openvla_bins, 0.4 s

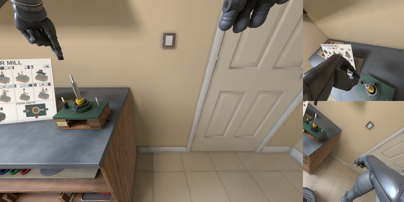R 88 -61 68, 0 87 49, 0 -49 87, 96, tips 15 -12 123, 21 106 124, 4 106 125, -13 107 122, -28 104 102. L -336 -176 396, 10 77 64, 81 31 -49, 3, tips 15 -35 124, 16 -61 125, 7 -45 62, -10 -43 56, -22 -42 51. Base. Head 0 17. Camera 368, 0 -86 -52

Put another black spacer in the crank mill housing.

128 128 128 128 128 128 255 128 128 128 128 128 128 128 128 128 128 128 128 128 128 128 174 171 151 130 144 140 0 128 128 128 128 128 128 128 128 128 128 128 128 128 128 128 128 128 128 128 128
